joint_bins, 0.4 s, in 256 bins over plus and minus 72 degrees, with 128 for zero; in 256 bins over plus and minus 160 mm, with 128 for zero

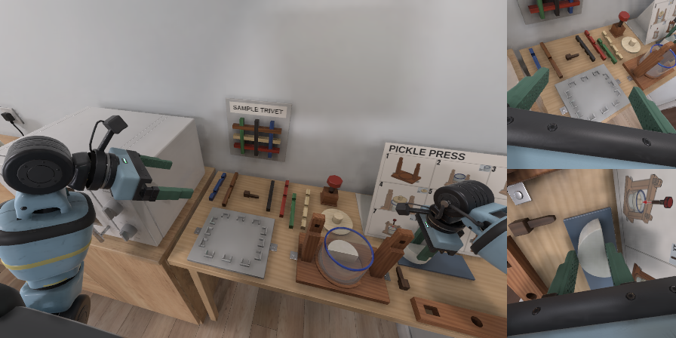R joints 76 46 -61 79 -117 91 -61, 550 -371 56, 2 -8 -100, 100 -3 2, 38. L joints 40 25 15 135 63 -103 173, 448 262 287, 62 -53 -58, -64 -77 1, 110. Torso joints 463. Base. Camera 160 19 591, 75 17 -64, 22 -98 0

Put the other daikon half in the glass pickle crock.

134 131 130 134 132 137 130 75 128 128 128 128 128 128 128 255 128 128 128 128
